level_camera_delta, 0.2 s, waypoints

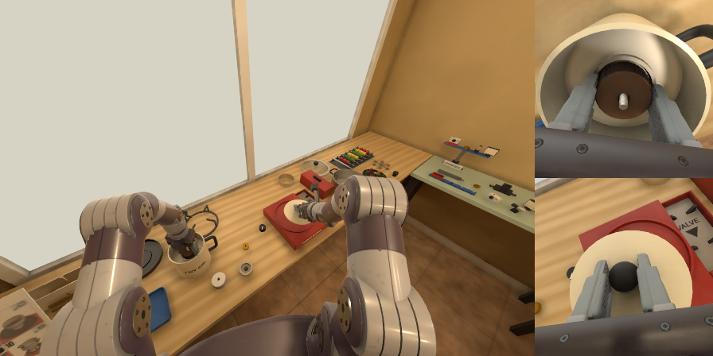R 146 598 530, -25 64 72, 94 0 33, 31. L -327 700 383, 0 100 -1, 100 0 -7, 56. Base. Camera 812, 0 63 77, 100 0 0

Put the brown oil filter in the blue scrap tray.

R500499500500500500469 L500492500500500500497 B500500500
